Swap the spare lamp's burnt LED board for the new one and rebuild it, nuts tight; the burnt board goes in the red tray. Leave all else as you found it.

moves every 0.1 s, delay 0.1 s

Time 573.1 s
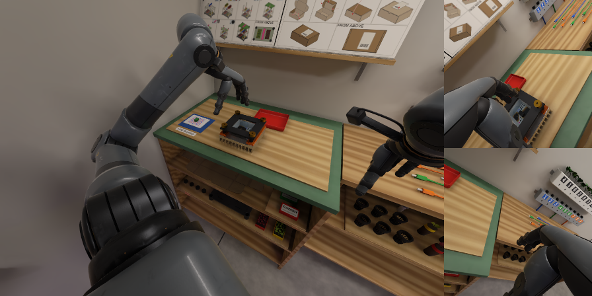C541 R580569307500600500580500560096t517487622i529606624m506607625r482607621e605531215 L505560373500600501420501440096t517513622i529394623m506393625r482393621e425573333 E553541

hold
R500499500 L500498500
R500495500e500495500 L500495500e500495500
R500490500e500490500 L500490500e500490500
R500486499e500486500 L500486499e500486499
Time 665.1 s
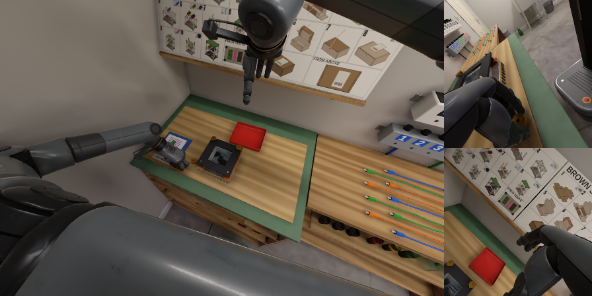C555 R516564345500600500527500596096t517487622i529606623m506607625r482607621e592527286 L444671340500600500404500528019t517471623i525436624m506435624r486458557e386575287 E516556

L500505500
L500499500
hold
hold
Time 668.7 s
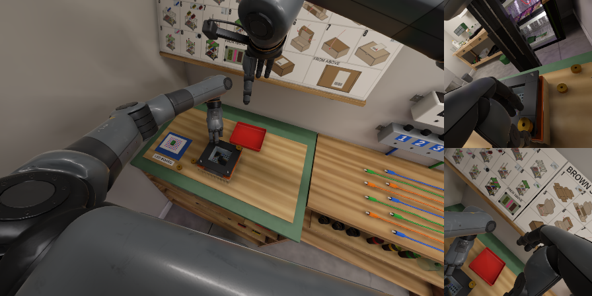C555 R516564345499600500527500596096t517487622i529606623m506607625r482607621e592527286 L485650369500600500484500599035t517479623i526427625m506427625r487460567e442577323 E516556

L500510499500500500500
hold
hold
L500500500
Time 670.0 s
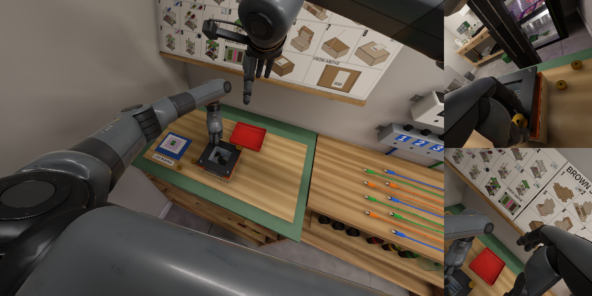C555 R516564345500600500527500596096t517487622i529606623m506607625r482607621e592527286 L486653369500600500480500598021t517473624i525436625m506435625r487460567e442578323 E516556

L501498498500455500500t502481493m500508496r500500497
L501498497500446499500t502480494i499510498m500509497r500500497
L502498497500444499500i499509497r500500497e444508476
L503498497500444499500r500500497
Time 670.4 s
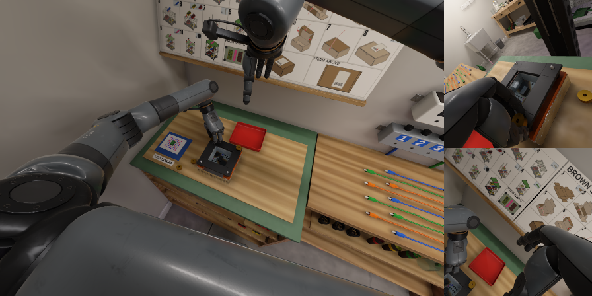C555 R516564345499600500527500596096t517487622i529606623m506607625r482607621e592527286 L486653369499600501423499564018t516471623i525437624m506436624r487460562e421582315 E516556

L504499497500445500500r500500497
L504499498500449500500
L503500499500453499500r500499498
L502500500500455499500t505479493i499507498r500499498
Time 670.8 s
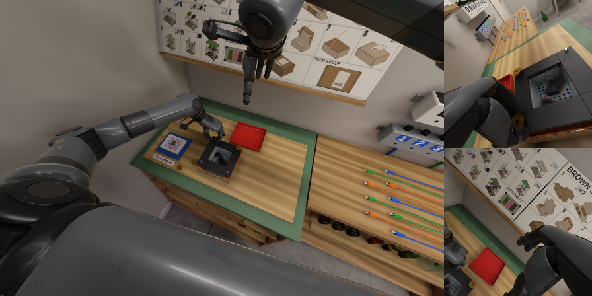C555 R516564345499600500527500596096t517487622i529606623m506607625r482607621e592527286 L487653369498600500401498489018t515472623i525438624m506437624r487460559e405583304 E516556

L501500500501457499500
L501500501501456500500
L501499501501453500500t504480494r500499499e510540471
L501499501501448500500
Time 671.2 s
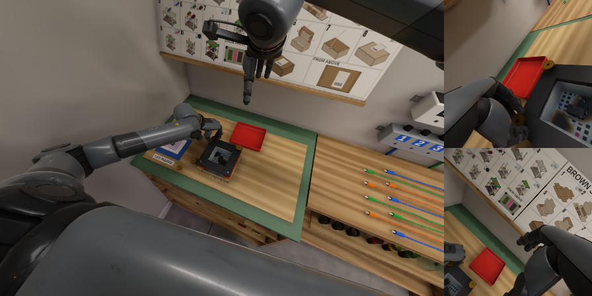C555 R516564345500600500527500596096t517487622i529606623m506607625r482607621e592527286 L487653369500600499423499436018t516471623i525437624m506436624r487459557e402589297 E516556

L501499501501445500500
L501500500501443501500
L501500500500443501500
L501500499500443501500e556520501
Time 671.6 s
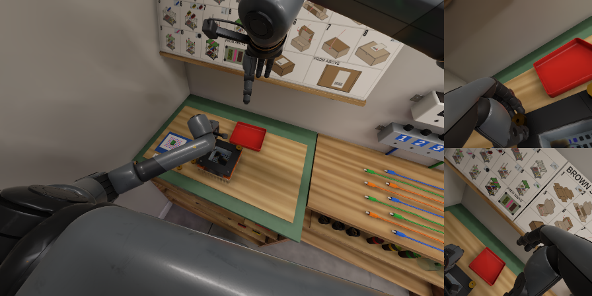C555 R516564345500600500527500596096t517487622i529606623m506607625r482607621e592527286 L487653369501600500504500400018t517471623i525437624m506436624r487458557e421610286 E516556

L501501498500444501500
L500502497499450502500
L500502497499456502500
L500501500499463501500t502482494i499511497m500510496r500499500e539496511
